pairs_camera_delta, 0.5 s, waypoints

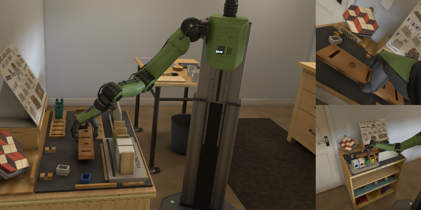R -299 135 1427, -8 94 34, -97 0 -23, 54, tips 17 12 125, 22 81 126, 5 81 126, -10 40 66. Base. Camera 701, 8 -94 -34

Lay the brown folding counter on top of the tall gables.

position x=+7 y=-88 z=-31 rotation rx=-0.1 ry=-0.1 rz=-0.2 grip=-15 thumb thumb_x=+0 thumb_y=+13 thumb_z=-1 index index_x=+0 index_y=-6 index_z=+0 middle middle_x=+0 middle_y=-6 middle_z=-1 ring ring_x=+0 ring_y=+0 ring_z=+0 | base forward=+0 left=+0 turn_left=+0.0
